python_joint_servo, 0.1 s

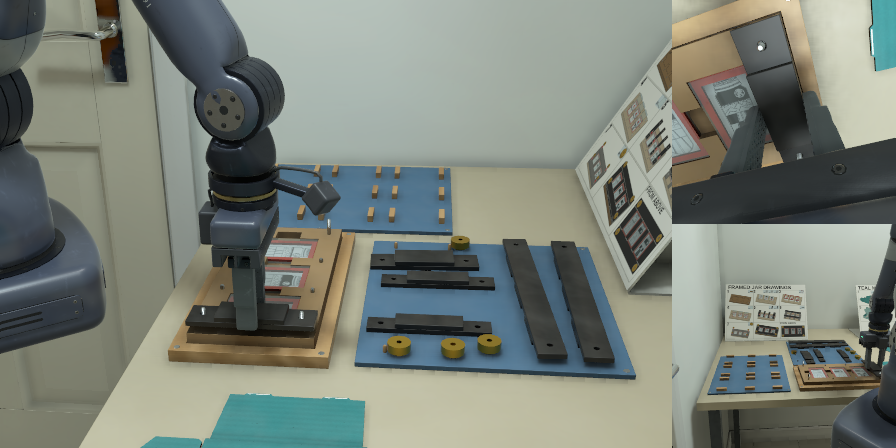R joints 47 32 116 0 33 -11, 276 -233 44, -1 1 -100, -59 -81 0, 34. Torso joints 492. Base. Camera -37 -962 480, 46 80 -40, 86 -50 -2
arm.servo_j([0.824, 0.550, 2.027, -0.001, 0.573, -0.190])
arm.gripper.move(0.034)
torso.move(0.492)
base.move(0.000, 0.000, 0.000)

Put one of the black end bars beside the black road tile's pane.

arm.servo_j([0.823, 0.573, 2.029, -0.001, 0.547, -0.190])
arm.gripper.move(0.031)
